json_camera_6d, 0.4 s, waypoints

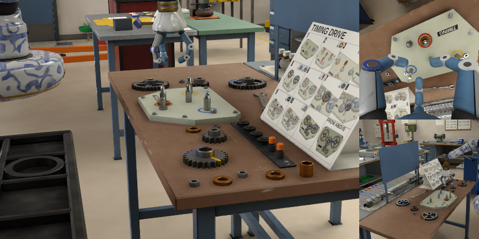R -30 -168 1658, 2 96 27, 62 -23 75, 49, tips 0 -33 133, 28 16 133, -28 17 134. Base. Camera 452, -3 -96 -28
{"arm": {"position": [-0.030, -0.168, 1.658], "rotation": [-0.783, -0.152, 0.603, 0.621, -0.230, 0.749], "gripper": 0.049, "thumb": [0.000, -0.033, 0.133], "index": [0.028, 0.016, 0.133], "middle": [-0.028, 0.017, 0.134]}, "base": [0.000, 0.000, 0.000]}

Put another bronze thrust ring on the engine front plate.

{"arm": {"position": [-0.029, -0.167, 1.657], "rotation": [-0.783, -0.154, 0.602, 0.621, -0.230, 0.749], "gripper": 0.049, "thumb": [0.000, -0.033, 0.133], "index": [0.028, 0.016, 0.133], "middle": [-0.028, 0.017, 0.134]}, "base": [0.039, -0.081, -0.003]}
